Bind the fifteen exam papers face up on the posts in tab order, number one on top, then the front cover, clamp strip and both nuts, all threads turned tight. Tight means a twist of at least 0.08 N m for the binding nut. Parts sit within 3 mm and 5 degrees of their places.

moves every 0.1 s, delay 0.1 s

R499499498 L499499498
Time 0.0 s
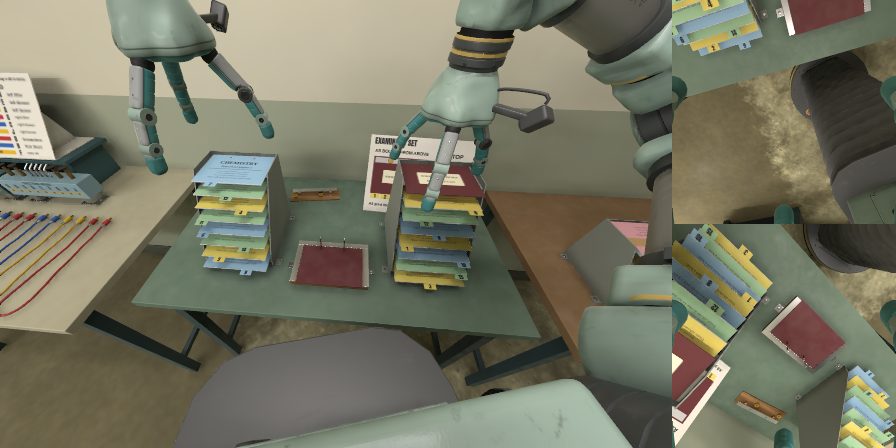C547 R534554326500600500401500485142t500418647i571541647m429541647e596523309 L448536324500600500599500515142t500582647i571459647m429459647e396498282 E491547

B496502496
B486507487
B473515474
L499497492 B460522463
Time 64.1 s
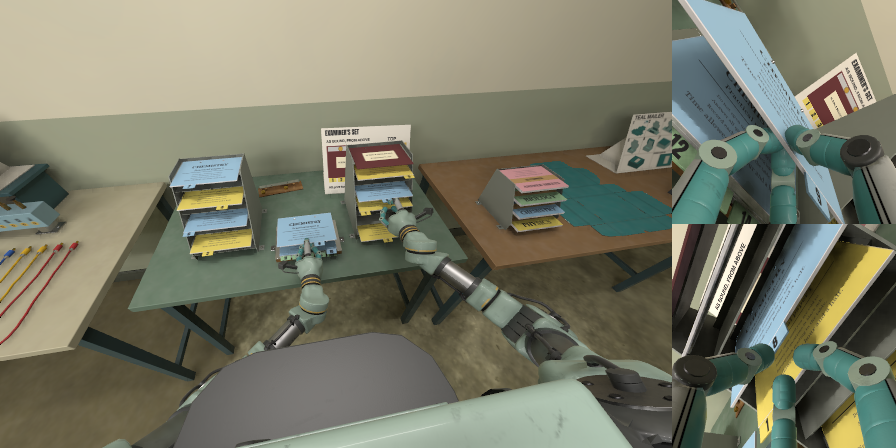C547 R543638394485521597503598479018t500483647i514509647m485509647e593619280 L469657369485506599500400506000t500509646i504496646m495496646e436638255 E491547

hold
R498498504 L499502499497500499500
R497498510 L499506499493500498500
R496499520 L499510499487500497500
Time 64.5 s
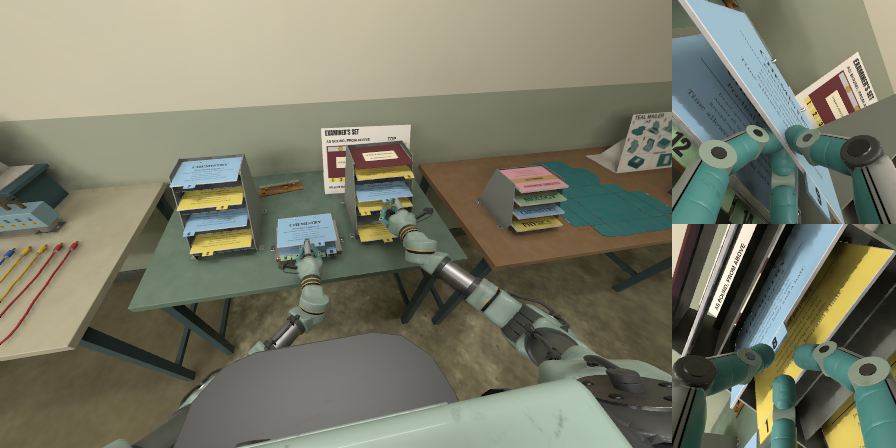C547 R543638395485521597503598479018t500483647i514509647m485509647e593619280 L469657369485507599500400507000t500509646i504496646m495496646e436638255 E491547

R495500527 L499512499483500497500
R495500527 L499510499483500497500
R495499522 L499507499486500498500
R496498513
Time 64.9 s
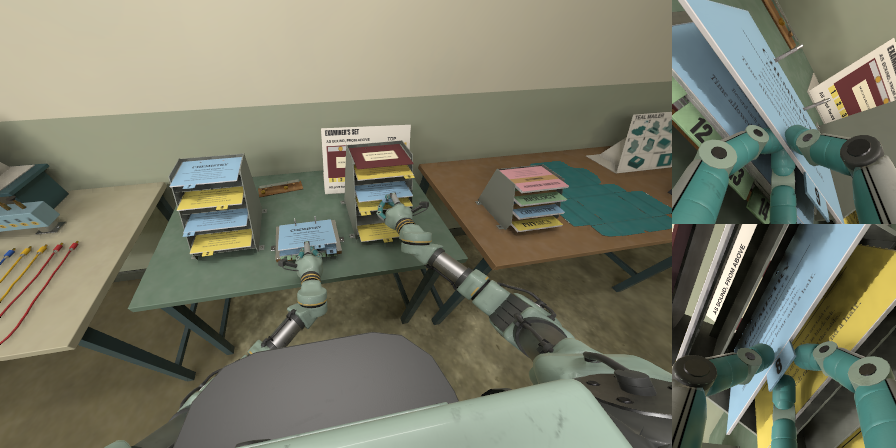C547 R542638403485521597503598480018t500483647i514509647m485509647e588618286 L468662369485525596496403524000t500509646i504496646m495496646e437638255 E491547

hold
L500499499498500499500
R500498499t500505500i496498500m504498500 Lt500477485i473517475m527517476
Rt500506500i496497500m505497500 Lt500492496i489507494m510506494
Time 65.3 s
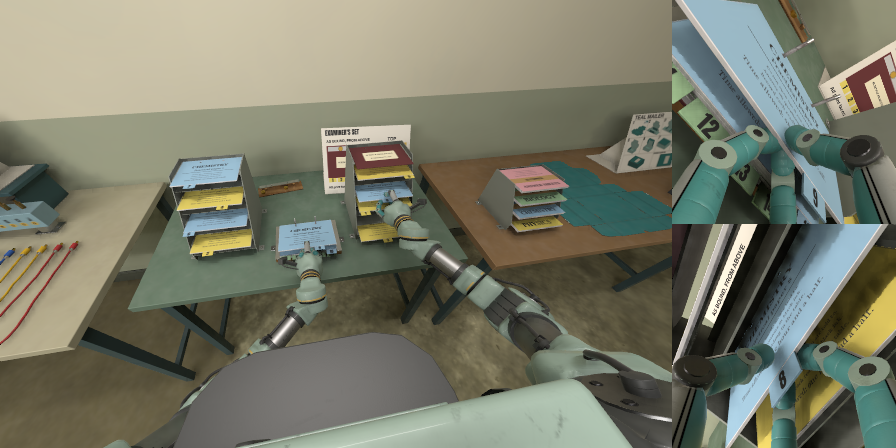C547 R541638406485521597503598480018t500483647i514508647m485509647e586617288 L468663369485530594496405530000t500509646i504496646m495496646e437638255 E491547

Rt500506500i496497500 Lt500501500i501500500m499500500
Rt500506500i495497500m505497500 L499499499t500502500i502499500m498499500
Rt500501500i495497500m505497500 Lt500502499i502499499m498499499
Rt500500499i495497499m505497499
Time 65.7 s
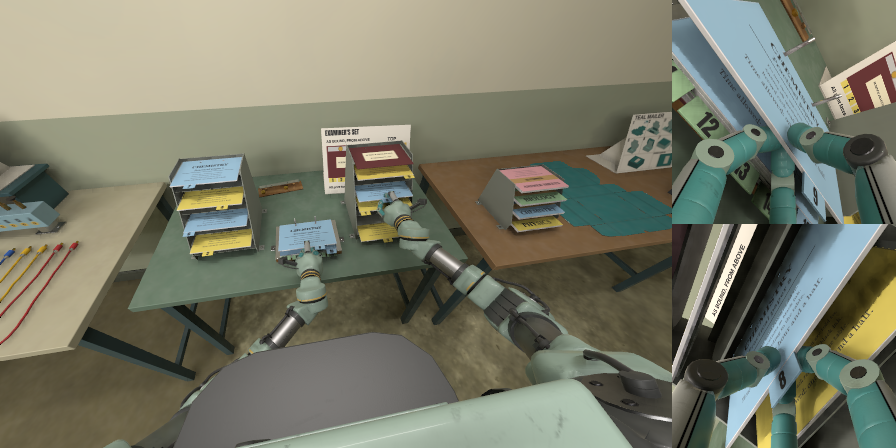C547 R541638406485521597503598480007t500489648i510506647m490506647e586617289 L469663369485530594495405530004t500512646i507494647m493494646e437638255 E491547

Ri494496499m506496499
Rt500516492i485491489m515491489
Rt500527484i473484476m527484476
Rt500534476i465479462m535479462
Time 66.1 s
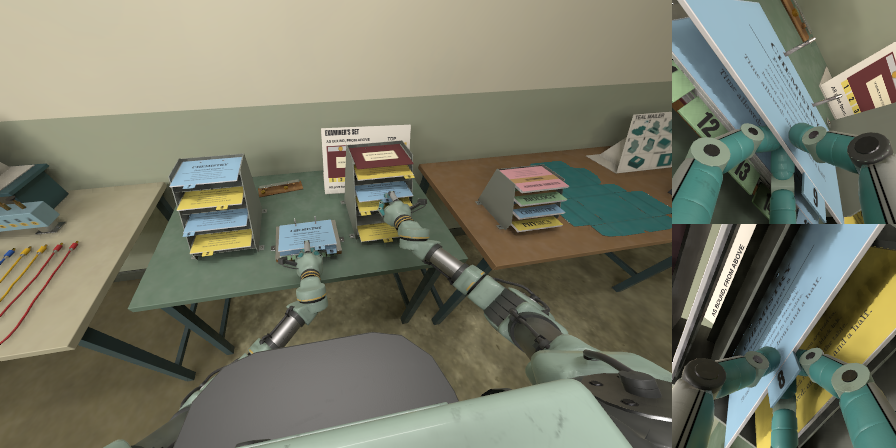C547 R541638406485521597503598479001t500489647i506504647m494504647e586617288 L469663369485531594495405530006t500513645i507494646m492494646e437638255 E491547

R499498498i466479464m534479464 Lm500501500
R499498495502500500500i467479465 L499498494
R500498493504500501500t500531478m533479465 L499498491
R500498493e497506494 L499498490i500501500
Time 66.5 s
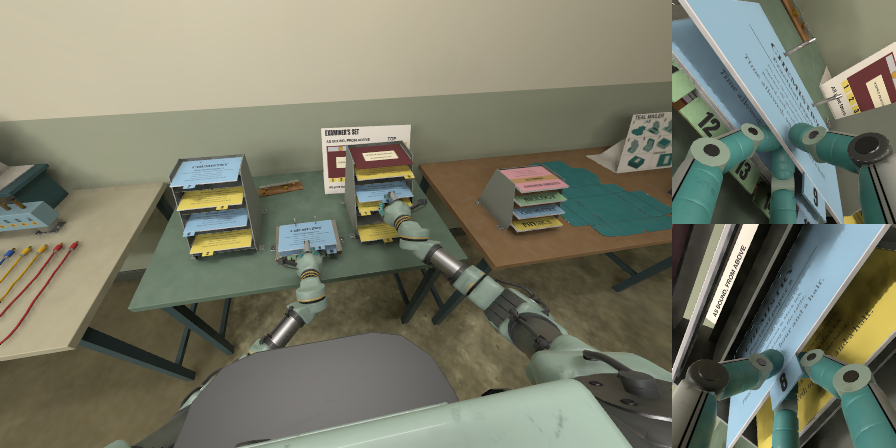C547 R542638405485520597503598481000t500492646i505505646m495505646e586617288 L468663368485531594495405530006t500513645i507494646m492494646e437638255 E491547

Re501500499 Lm501501500
R499498496502500500500e504494504 Lt500503500i503499500m498499500
R500497491506500501500e499505493 L499498489t500505501i507497500m494497501
R502496483511500501500e491520477 L498496478
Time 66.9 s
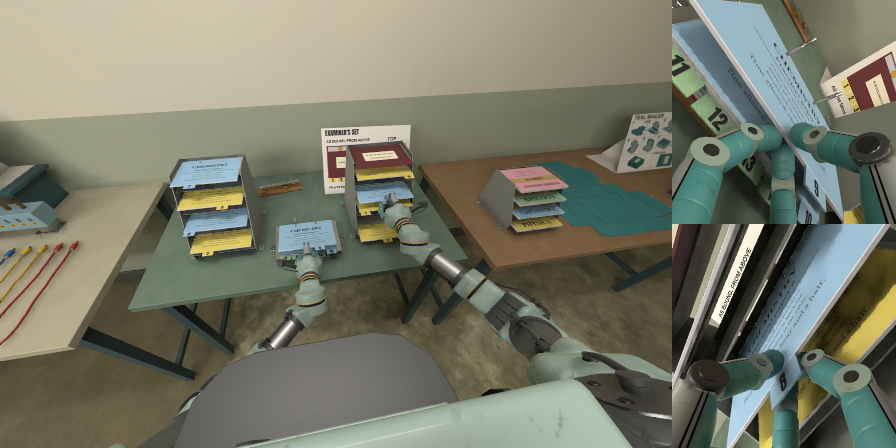C547 R542638404485516597502599484000t500492646i505505646m495505646e587618287 L468663366485531594495405530008t500514646i508494646m491494646e437639253 E491547

R504496470514500502500e488531461 L494490472t500501501
R506496459514500502500 L487482475501501500500
R508496449511500501500 L476472487502500500500m499500500
R509495442507501501500 L466464501502500501500
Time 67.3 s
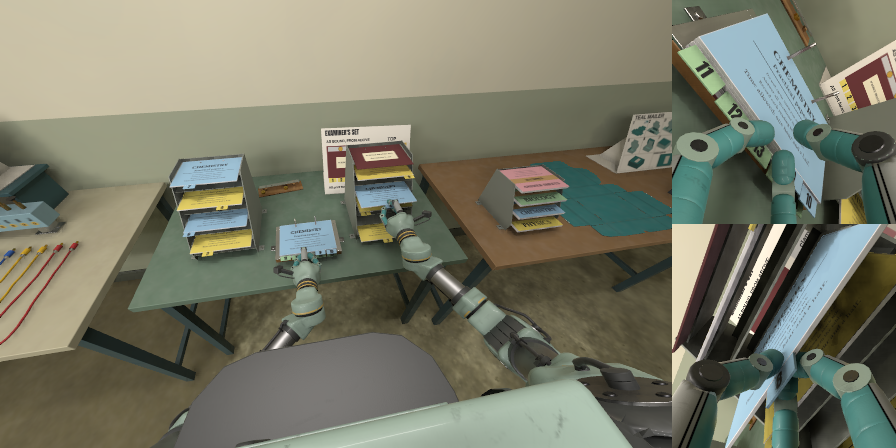C547 R543637395484503599500600497000t500491646i505504645m495504646e585625277 L466660359486530594496405530017t500517647i514491646m486491647e434641247 E491547

R508495438t500531477 L458458513503500501500
R506495437 L454454520
R496496443 L453453522503500500500
R483496452 L452452523503500500500
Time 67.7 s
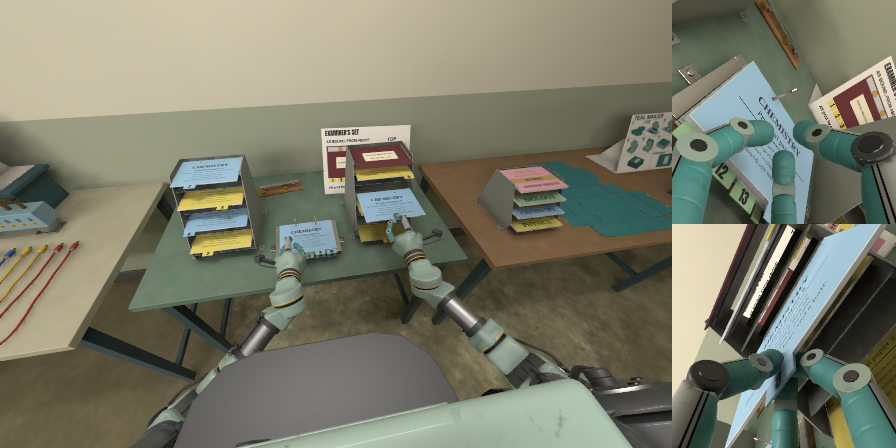C547 R545636376485499599500600501000t500491646i505504645m495504646e590629260 L454648363485528595496404528017t500516647i514491646m485491647e424639248 E491547

R465497464 L452452522503500500500
R450498475 L451452522503500500500
R439499483 L451452523
R434498487 L452452523503500500500
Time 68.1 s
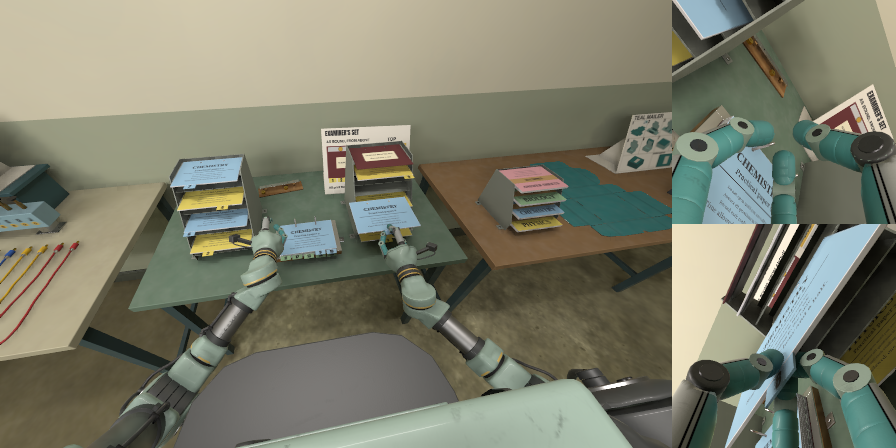C547 R535636366485499599500600501000t500491646i505504645m495504646e588632252 L439633371485525596496403525017t500516647i514491646m485491647e413634255 E491547

R432498488501499500500 L452452523
R432498487 L452453522503500501500
R432498487 L450457520
R433499487 L447465518502500500500
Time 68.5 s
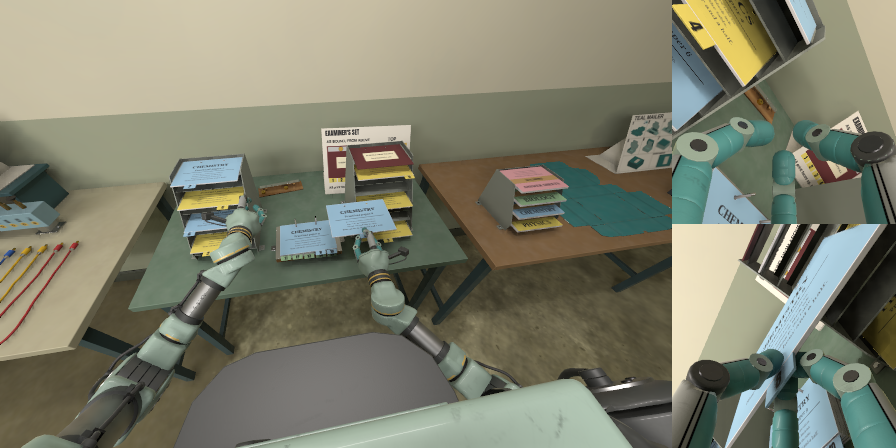C547 R514636362485498599500600501000t500491646i505504645m495504646e574639253 L424618378485522596497403522017t500516647i514491646m485491647e401626262 E491547

R434501489500500500500 L443476514
R435506490 L438487511501500500500
R438515493499500500500 L436496508
R442524495498500500500 L437501506e468478491
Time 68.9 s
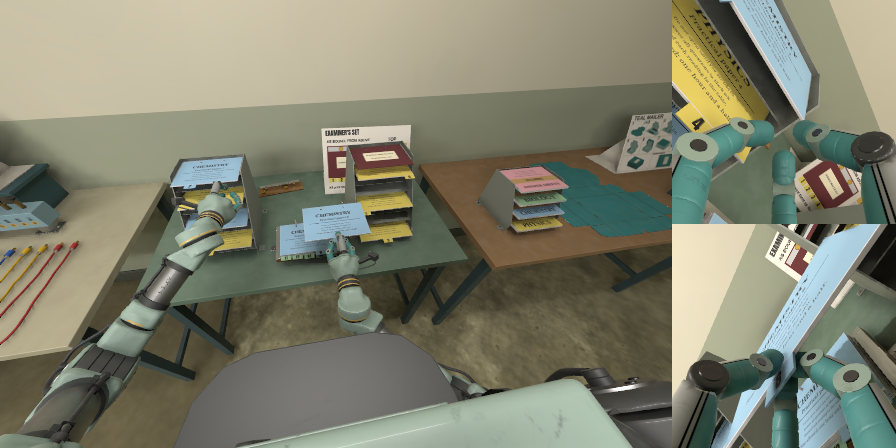C547 R493637359485499599500600501000t500491646i505504645m495504646e556642253 L406611384485521597497402521017t500516647i514491646m485491647e389617265 E491547

R447531498497500499500e457498513 L447502504
R452534499496499499500e465495521 L460501503
R462530500e476494526 L477500501
R472523500e483493524 L489499500
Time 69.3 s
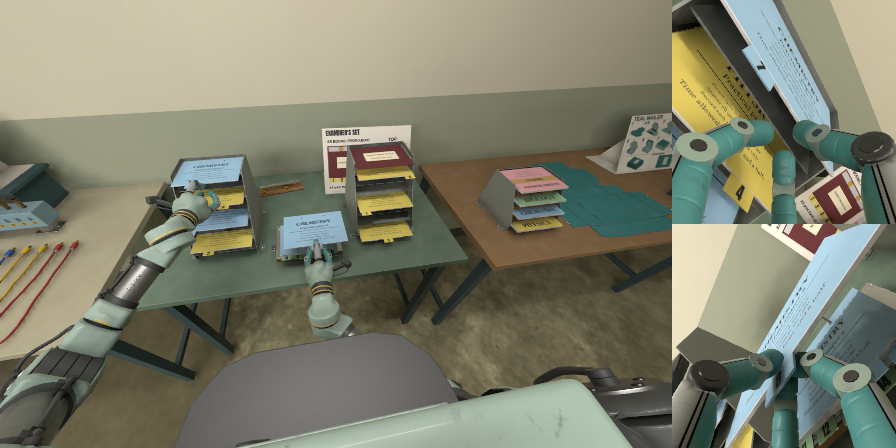C547 R477647359485502599501600498000t500491646i505504645m495504646e542643256 L390612386485521597497402521017t500516647i514491646m485491647e381611262 E491547

R484513500499500500500e490495518
R493506499e494497511
Re498498506
R500499499
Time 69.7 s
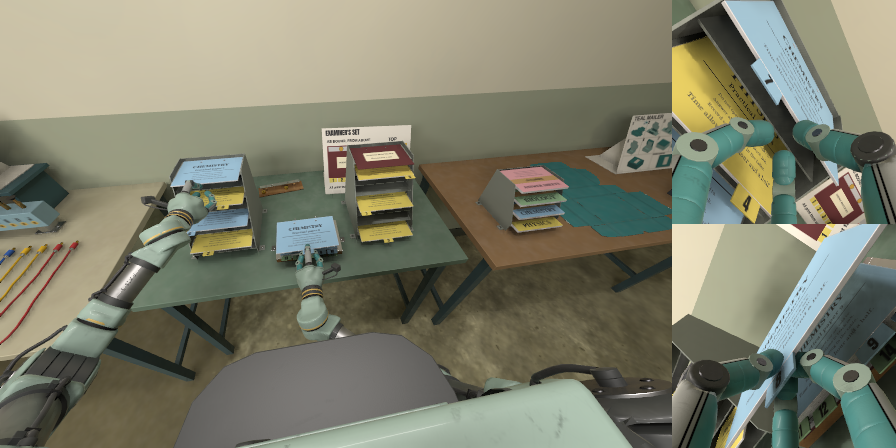C547 R471652359485503599501600497000t500491646i505504645m495504646e538641261 L388613386485521597497402521017t500516647i514491646m485491647e379610261 E491547

hold
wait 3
R502499499 L503498499
R503499499 L504498499
hold
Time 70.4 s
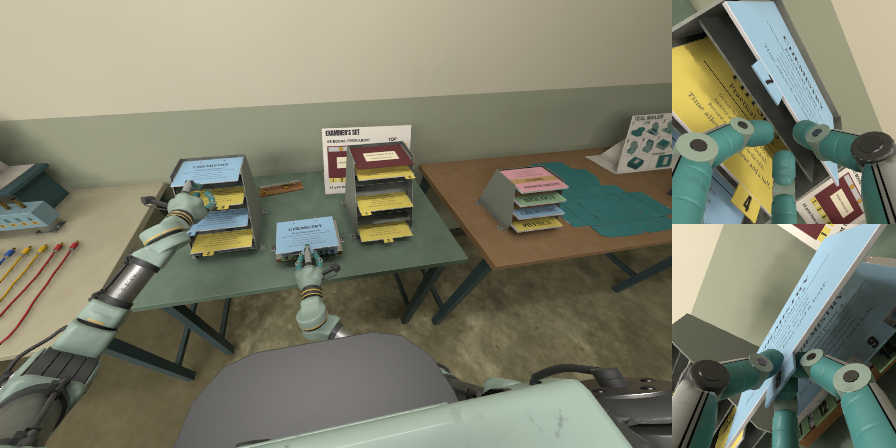C547 R470653359485503599501600497000t500491646i505504645m495504646e538641262 L388613386485521597497402521017t500516647i514491646m485491647e379610261 E491547

hold
hold
hold
R501499504
R500499509
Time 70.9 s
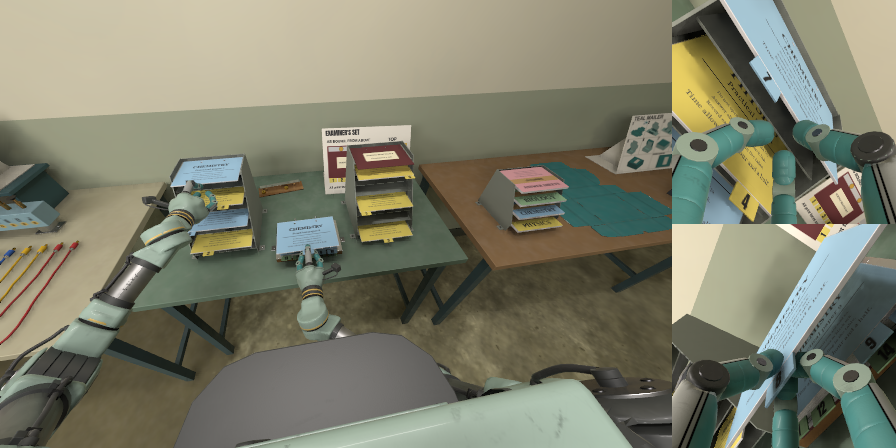C547 R471653359485503599501600497000t500491646i505504645m495504646e538641262 L389613386485521597497402521017t500516647i514491646m485491647e379610261 E491547

R499500517499500501500
R498502523
R498503523
R498504519
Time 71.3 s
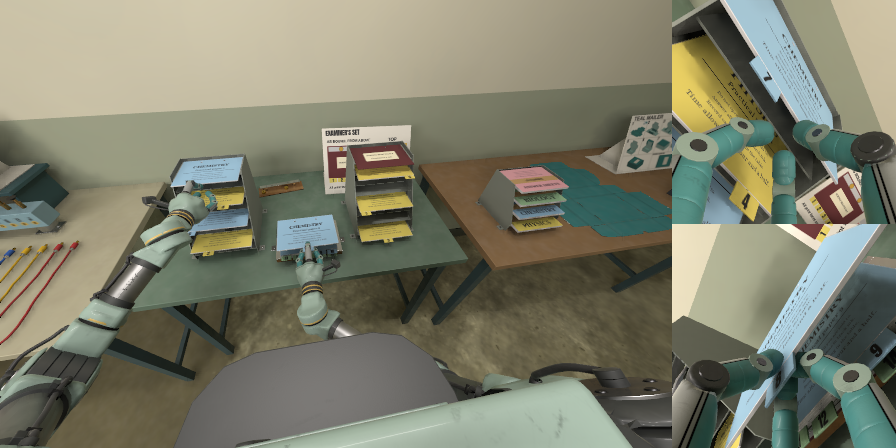C547 R470653363485504599500600496000t500491646i505504645m495504646e537640265 L389613386485521597497402521017t500516647i514491646m485491647e379610261 E491547

R499505512
R500506506
R500505502
R500504500
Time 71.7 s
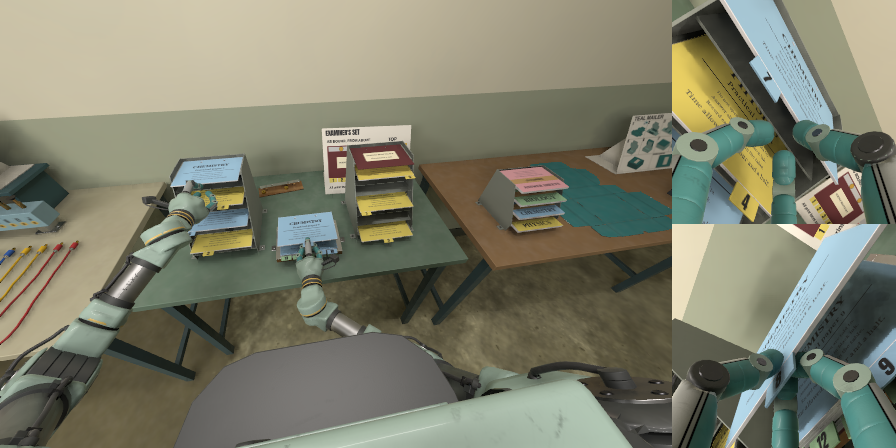C547 R470655368485504599500600496000t500491646i505504645m495504646e535638269 L389613386485521597497402521017t500516647i514491646m485491647e379610261 E491547

hold
hold
hold
hold
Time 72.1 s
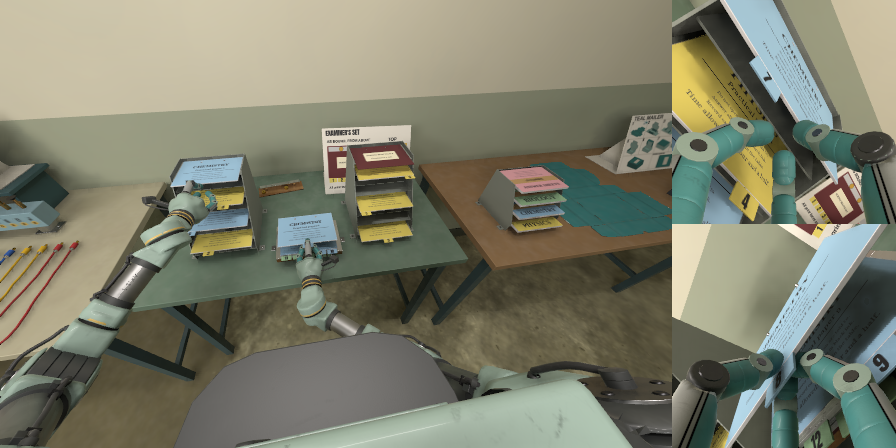C547 R470657369485504599500600496000t500491646i505504645m495504646e534638270 L389613386485521597497402521017t500516647i514491646m485491647e379610261 E491547

R502502499497501499500 L501498504
R502505499493501499500 L500499511
R502508500487501498500 L498499520
R501510500483500497500 L497499527
R501509500483500497500 L497498527
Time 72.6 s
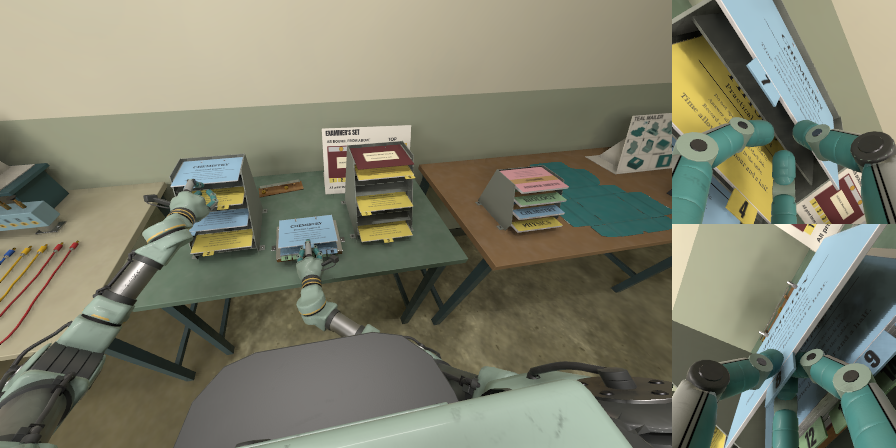C547 R470659369486511598501599490000t500491646i505504645m495504646e534638269 L388613389485521597497402521017t500516647i514491646m485491647e380609264 E491547

R500506499486499498500 L498498522
R501503498491499499500 L500498513
R501501498 L500498506
hold
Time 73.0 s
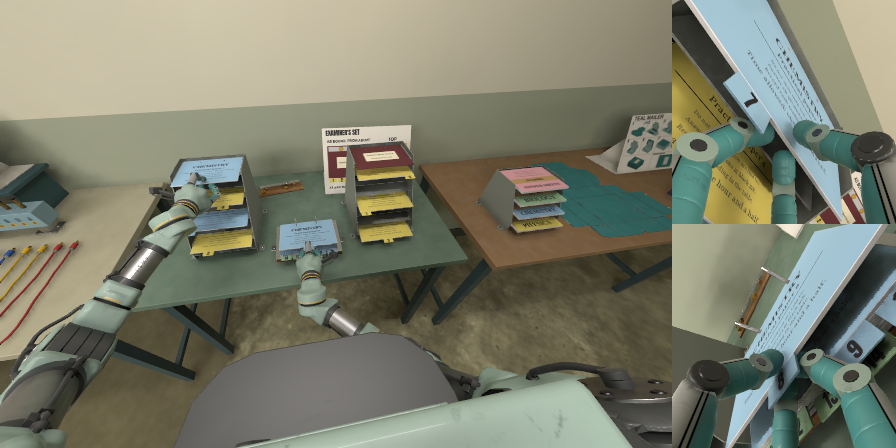C547 R470662369486527595504596474000t500492646i505504645m495504646e533638268 L387613396485521597497402521017t500516647i514491646m485491647e383607270 E491547

R501499499499500500500t500530478i467480466m533479466 Lt500496500i497502501m504502500
Rt500523485i475484477m526484477 Lt500495500m505503500
Rt500508495i491493493m509493493 Lt500495500i496503500
Rt500497500i505501500m495501500 Lt500495500i495503500m505503500
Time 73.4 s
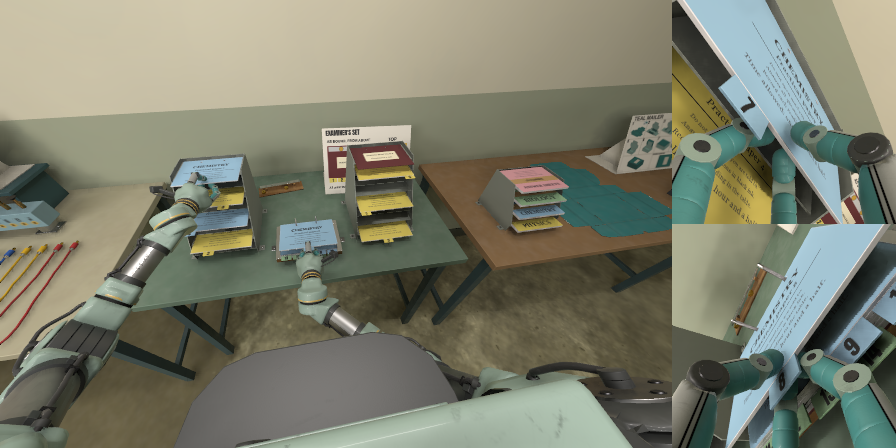C547 R470662369486528595504596472000t500491646i505505646m495505646e533638268 L387613397485521597497402521012t500513647i513492647m488493647e383606271 E491547

Rt500496501i506501501m494501501 Lt500499500i495503500m505503500
Rt500496500i505501501m495501501 Li495503499m505503499
Ri504501501m496500501 L501498498t500500499i494504499m506504499
R502498495t500499500 L502498495503500500500t500492496i491506494m509506494
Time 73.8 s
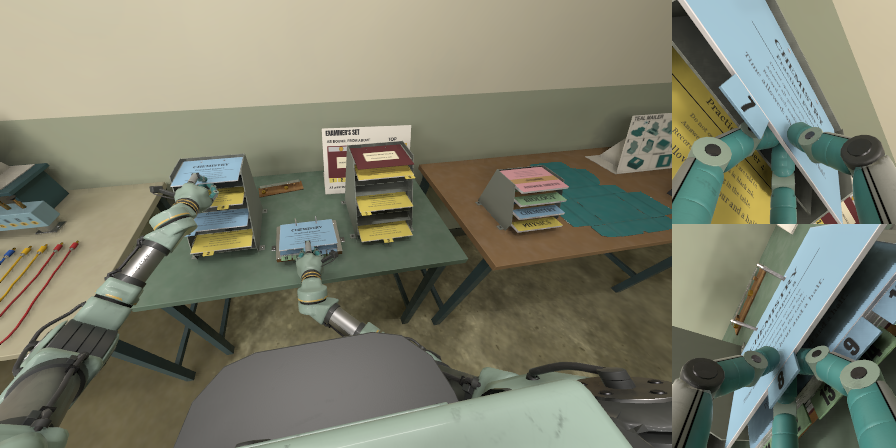C547 R470662369486529595504596472007t500488647i509506646m491506646e533638268 L387613397485521597497402521006t500512647i509494648m491494648e383606271 E491547

R503498489t500501500i501500500m499500500 L503497491506500501500t500479489i478513483m523514482
R504498479 L504497484511500502500t500469480i467519468m533520467
R505498472e510507484 L505495479514500502500t500468477i466520464m535521463
R505498476e509505488 L504496481512500502500e510523482
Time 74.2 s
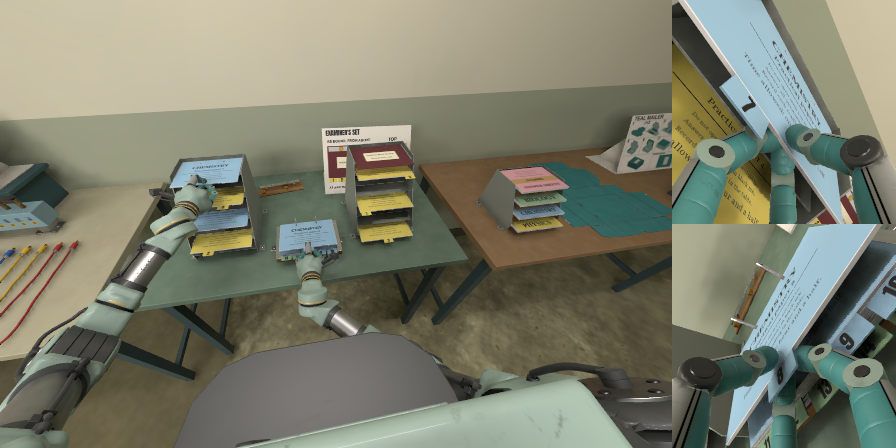C547 R470662366486529595504596471011t500487647i511507647m489507647e534639266 L387613395485516598498401516000t500509646i505496646m495496646e384609268 E491547

Re506503495 L503496487m534521464e501508490
Le492494498
R501499498t500498500i501501500m499501500 Li467521466e487487502
R504496492t500496500i503502500m496502500e505501500 L502497489503500501500
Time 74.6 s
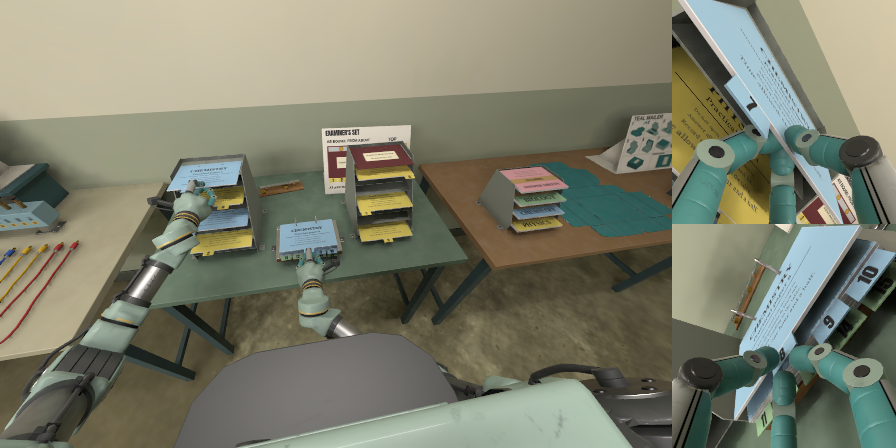C547 R471662361486529595504596472010t500487646i511507647m489507647e536640263 L388612391485506599499400506000t500509646i505496645m495496646e385614264 E491547

R508492483e511503494 L505497473506500501500
R516484484 L508496454507500501500
R524476494501500500500m499500500 L511495442506500501500
R533467511502500500500 L512494436
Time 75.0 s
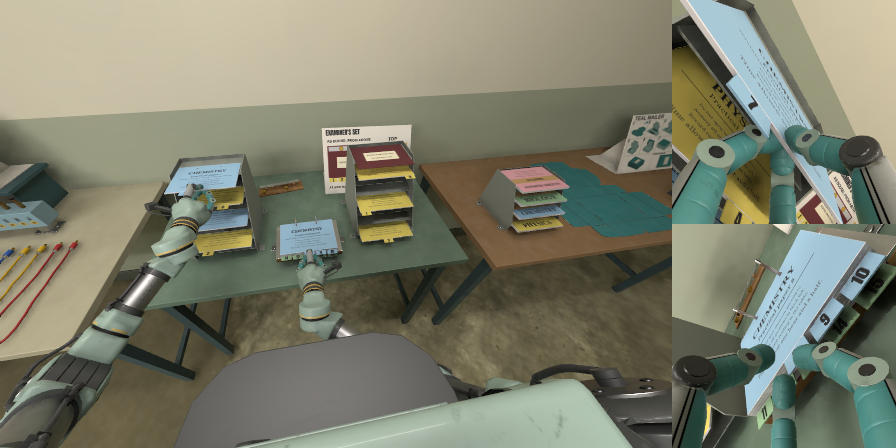C547 R473660357486529595504596471017t500484646i514509647m485509647e540641261 L389612384485502599500400502000t500509646i505496645m495496646e382615257 E491547

R538463525502500500500 L513495435
R542460534502500500500 L519497443
R543459538502500501500 L527497453
R543458539503500501500 L540497470
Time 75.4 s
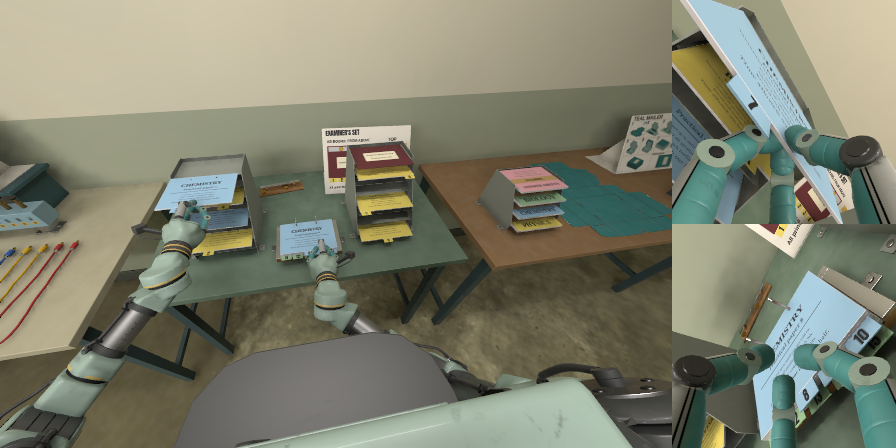C547 R483650363486527595504596473018t500483646i514509647m485508647e549640265 L393611365485499599500400499000t500509646i505496645m495496646e378619241 E491547

R544457539 L552497486
R543458538503500500500 L562498499501500500500
R544458538 L567499506
R544458538503500500500 L569499509
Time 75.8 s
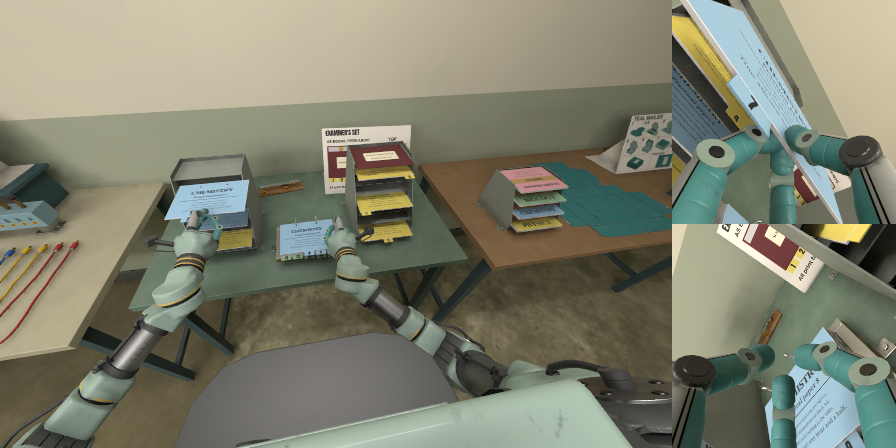C547 R497637375485525596503597476018t500483646i514509647m485508647e559636275 L406610358485499599500400499000t500509646i505496645m495496646e384624239 E491547

R544458538 L569498510
R545462537502500501500 L569498510
R548467536502500501500 L569498510
R553478534 L567501509
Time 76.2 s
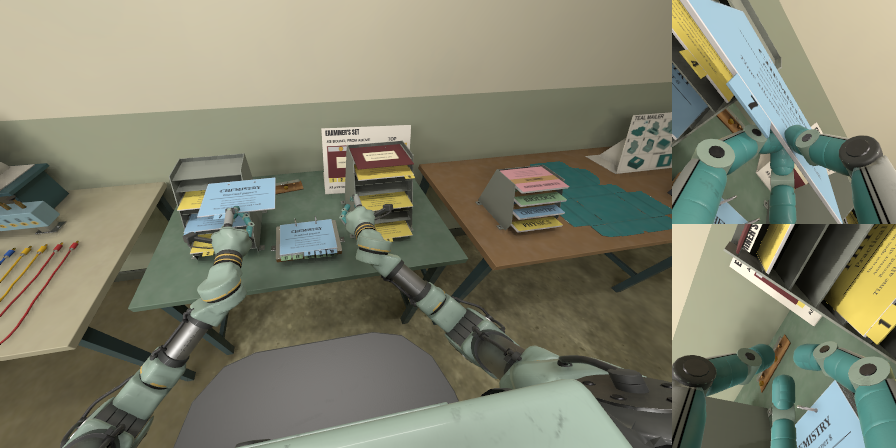C547 R510625387485522596503597478018t500483646i514509647m485508647e569628284 L427611361485498599500400498000t500509646i505496645m495496646e400632246 E491547

R557488532 L564507507
R559496529 L556518503500500500500
R559500526 L548531499499500500500
R550502521 L539544495
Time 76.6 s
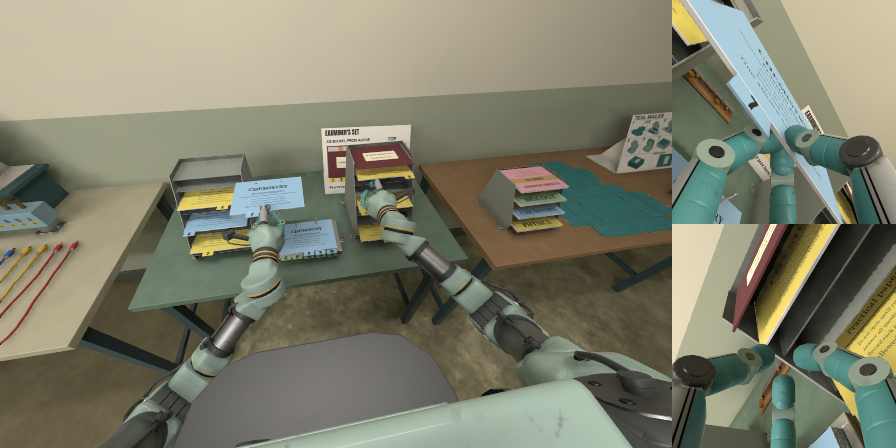C547 R527620398485521597503598479018t500483646i514509647m485508647e582620289 L447613364485498599500400498000t500509646i505496645m495496646e416636252 E491547

R539502516 L534552493498501500500
R523500509 L530558491498501499500
R512499504 L529559491498501499500
L528559490498500499500
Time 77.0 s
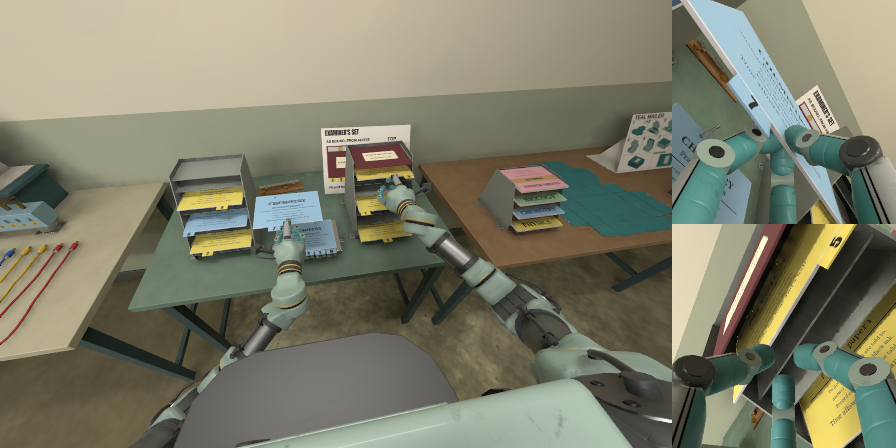C547 R541621404485521597503598479018t500483646i514509647m485508647e590614289 L459628362485500599500400500000t500509646i505496645m495496646e426640248 E491547

L527556491498500500500
L522547492498500500500
L517535494
L510521495
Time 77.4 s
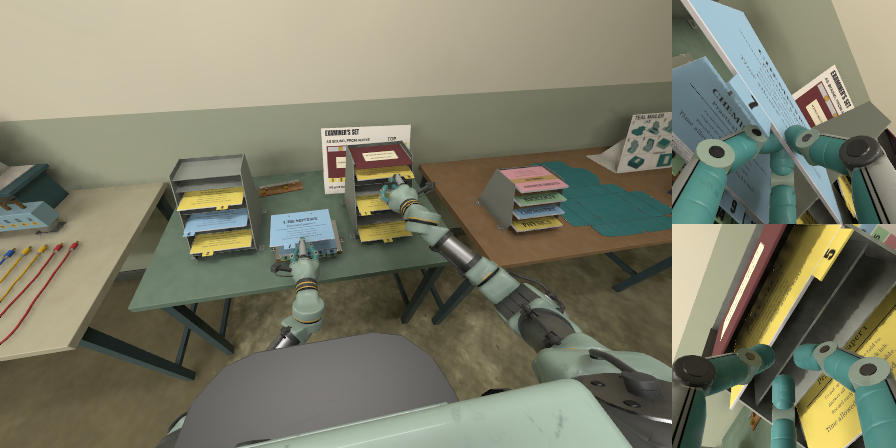C547 R542621404485521597503598479018t500483646i514509647m485508647e591614289 L468646360485503599500400503000t500509646i505496645m495496646e434641245 E491547

L505511497
hold
hold
hold
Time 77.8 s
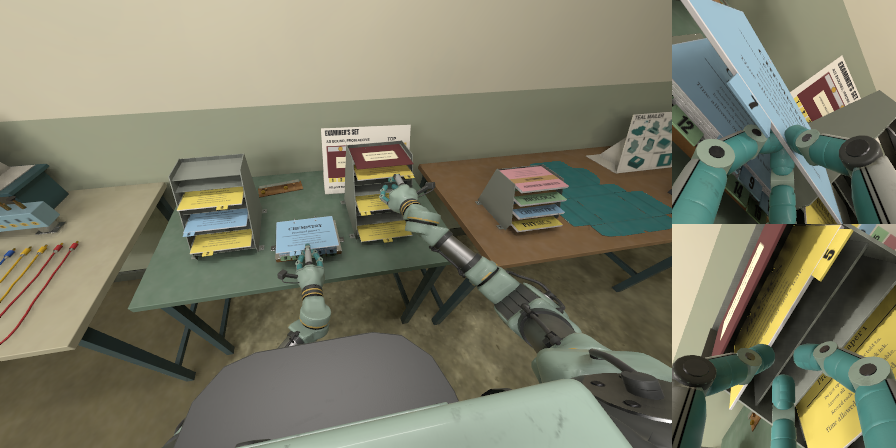C547 R542621404485521597503598479018t500483646i514509647m485508647e591614289 L470652359485503599500400503000t500509646i505496645m495496646e437641245 E491547

hold
L499498499
hold
R497498498 L497498499
L496498499
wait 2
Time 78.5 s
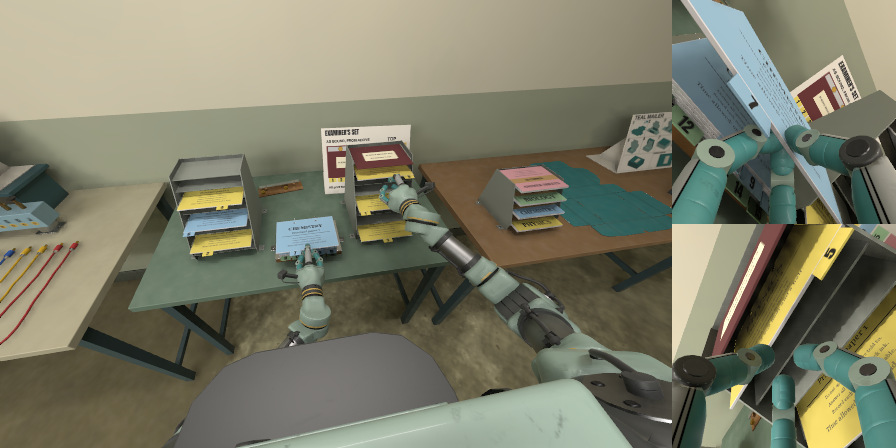C547 R542621404485521597503598479018t500483646i514509647m485508647e590614289 L470652359485503599500400503000t500509646i505496645m495496646e437641245 E491547

hold
hold
L499499503
L498500508500500499500
L497501516
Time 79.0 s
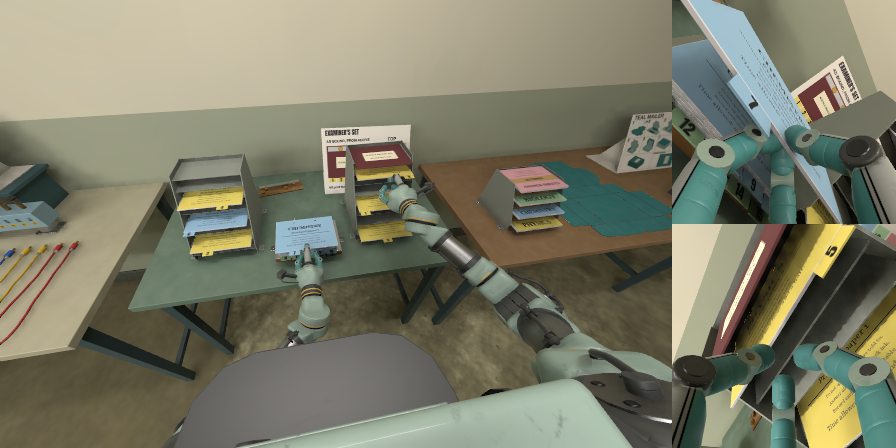C547 R542621404485521597503598479018t500483646i514509647m485508647e590614289 L470652360485503599500400503000t500509646i505496645m495496646e436641245 E491547

L496503522499500499500
L496504523
L497506519499501499500
L498506512
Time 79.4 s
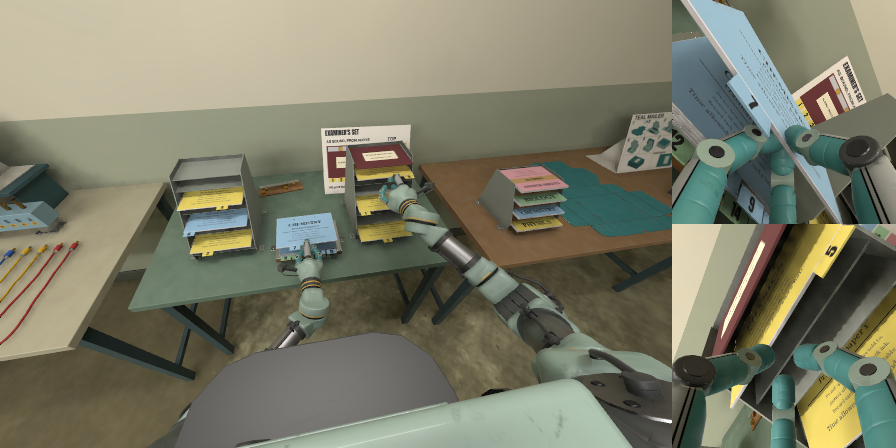C547 R542621404485521597503598479018t500483646i514509647m485508647e590614289 L469654366485504599499400504000t500509646i505496645m495496646e437640250 E491547

L498507505
L499505501
L499504499
hold
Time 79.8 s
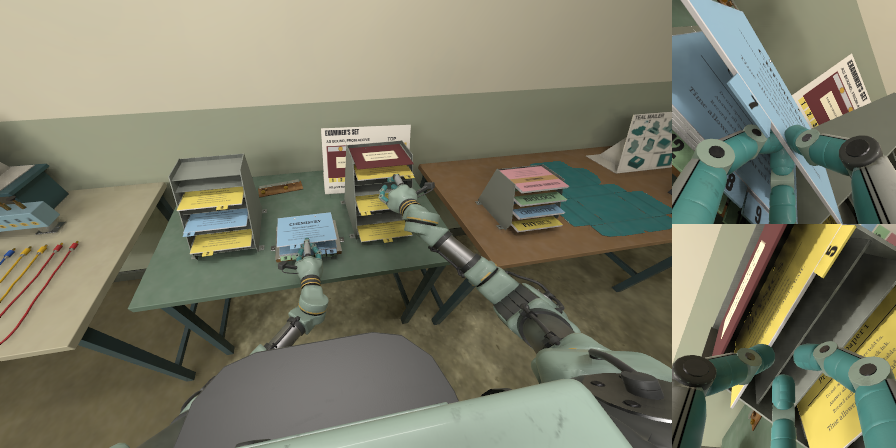C547 R542621404485521597503598479018t500483646i514509647m485508647e590614289 L469656369486505599498400505000t500509646i505496645m495496646e438639253 E491547

hold
hold
hold
L499500499497500500500
L499502499493499499500
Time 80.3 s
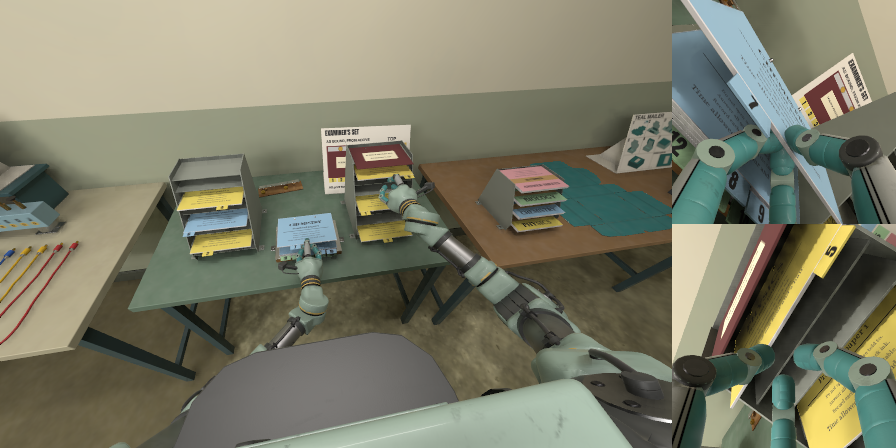C547 R542621404485521597503598479018t500483646i514509647m485508647e590614289 L469657369486505599498400505000t500509646i505496645m495496646e438639254 E491547

L499505499487499498500
L499507499483500497500
L500507499483500497500
L500505499486501497500t500476484i473517476m527517475
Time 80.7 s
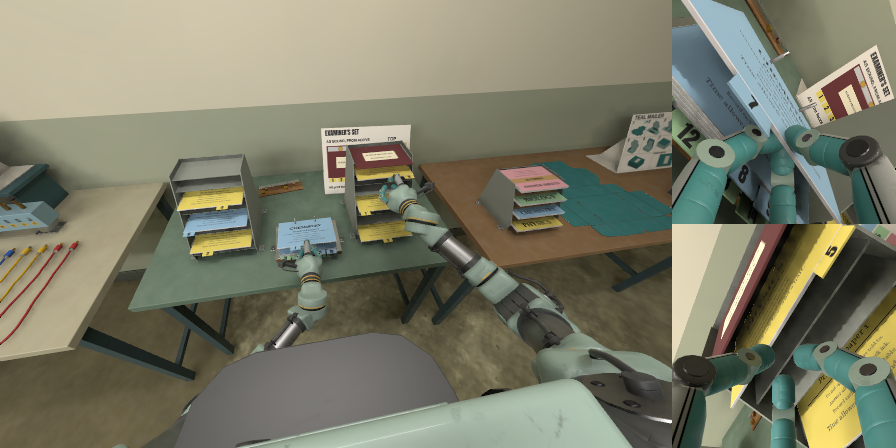C547 R542621404485521597503598479018t500483646i514509647m485508647e590614289 L468659369485519597496402518000t500509646i505496645m495496646e439639253 E491547

L500503499491500498500t500491496i490506494m511506494
Lt500501500i501500500m499500500
Lt500502500i502499500m498499500
Lt500503499i502499499m498499499
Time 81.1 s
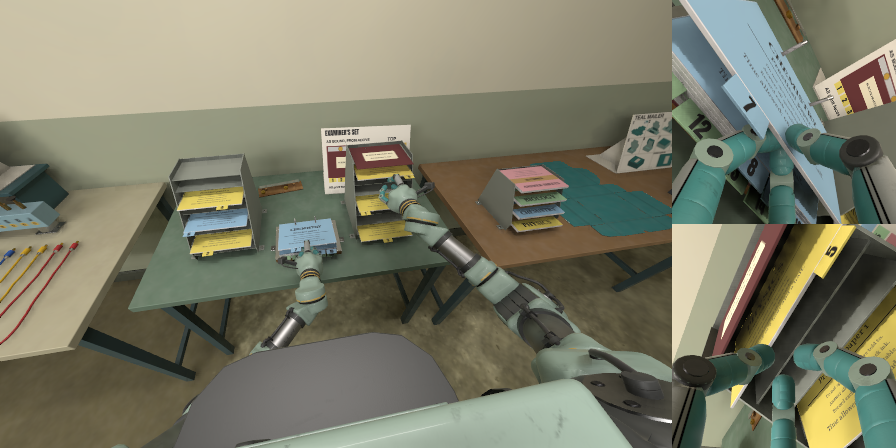C547 R542621404485521597503598479018t500483646i514509647m485508647e590614289 L469661369486529595494404528002t500511647i507494646m494494647e439639253 E491547

Li501500499m499500499
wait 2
L500498498t500499500
L501498494
L503498489t500503500i505498500m494498500
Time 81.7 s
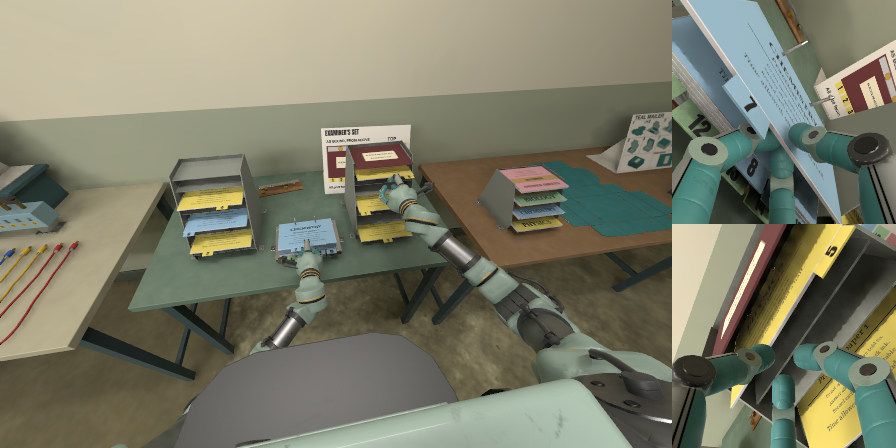C547 R542621404485521597503598479018t500483646i514509647m485508647e590614289 L469661369486529595494404528006t500513646i508494646m493494646e439639253 E491547

L505498479i507498500m492497500
L506496472t500504501i506498501
L500492470m496499501
L488488473501500501500m499500501
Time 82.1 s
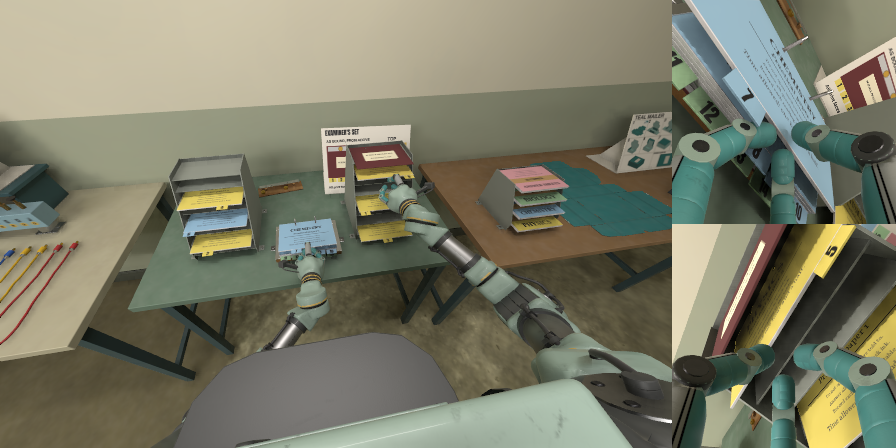C547 R542621404485521597503598479018t500483646i514509647m485508647e590614289 L470661365486529595494404529014t500515646i513492646m487492646e440640249 E491547

L470485483502500501500
L453483493503500501500
L441480501
L435479504503500500500
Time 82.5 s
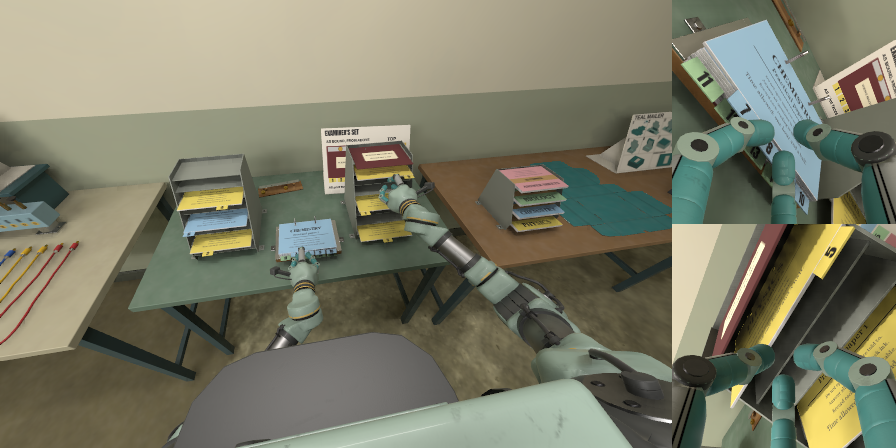C547 R542621404485521597503598479018t500483646i514509647m485508647e590614290 L464657358486528595495404527018t500517647i515491646m485491647e433642243 E491547

L432478506503500501500
L432478506504500501500
L432478506
L432480506503500501500
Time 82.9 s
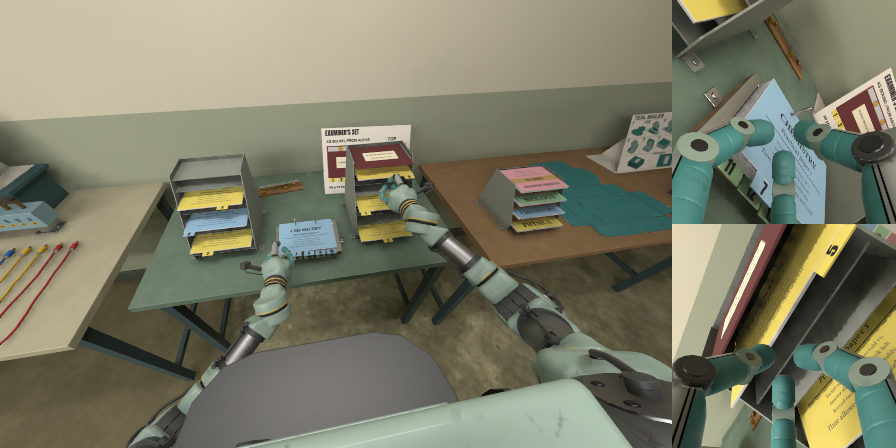C547 R542621404485521597503598479018t500483646i514509647m485508647e591614289 L443651360486525596496403524018t500517647i515491646m485491647e417639242 E491547

L431483506
L431486506503500500500
L430491506
L431497506
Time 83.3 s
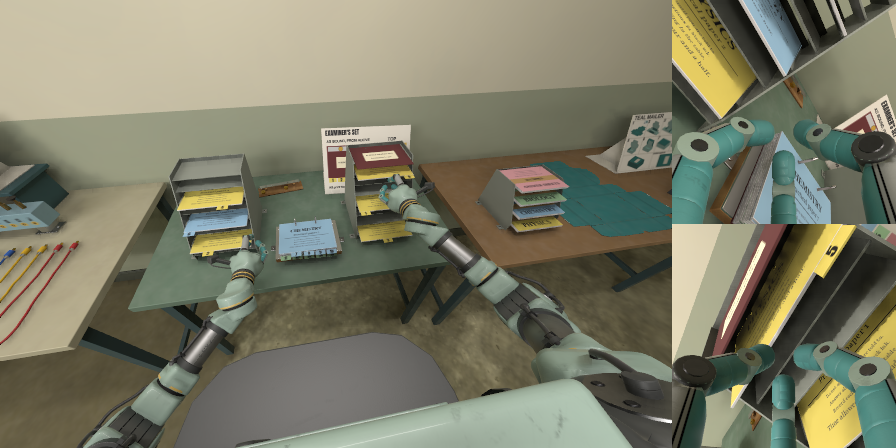C547 R542621404485521597503598479018t500483646i514509647m485508647e591614289 L422646362485522596497402522018t500517647i515491646m485491647e400633242 E491547

L432501506
L437503506
L448503504
L461502502
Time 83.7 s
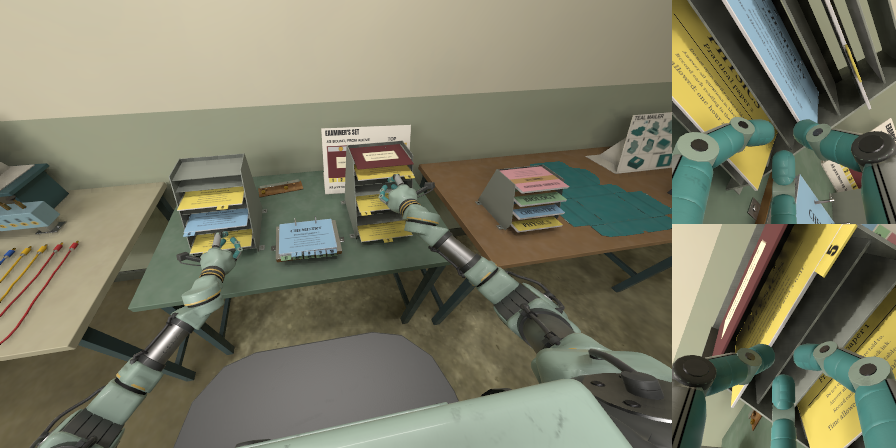C547 R542621404485521597503598479018t500483646i514509647m485508647e591614289 L401646365486521597496402520018t500517647i515491646m485491647e388627241 E491547

L478500501
L489499500
hold
hold
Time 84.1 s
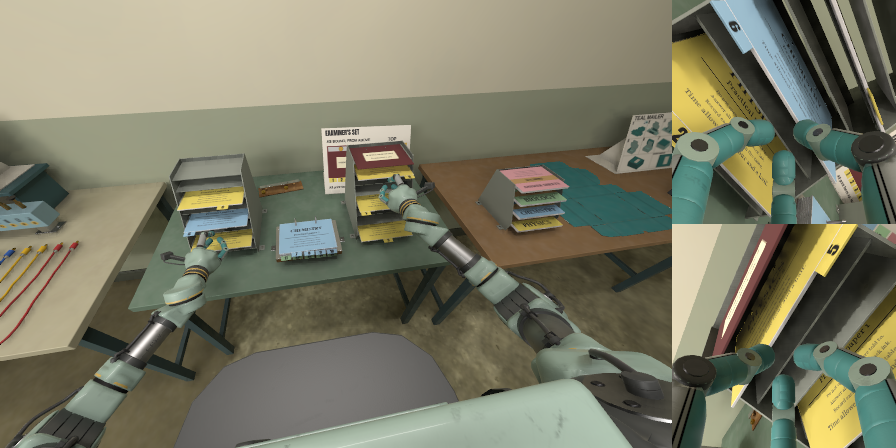C547 R542621404485521597503598479018t500483646i514509647m485508647e591614289 L391646366486521597496402520018t500517647i515491646m485491647e384624241 E491547

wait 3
L501499499
L502499499
hold
hold
